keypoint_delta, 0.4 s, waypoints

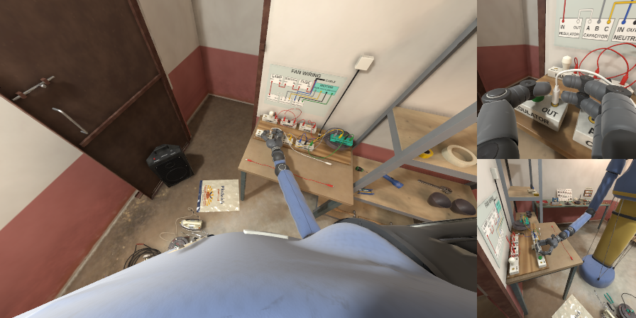R 233 873 801, -7 10 99, 100 -2 7, 17, tips 0 -20 158, 15 19 160, -15 19 160. Base. Camera 1735, 0 84 54, 100 0 0

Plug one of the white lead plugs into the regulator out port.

R500500500511500501490501499t500505500i500494500m500495500 B500500500
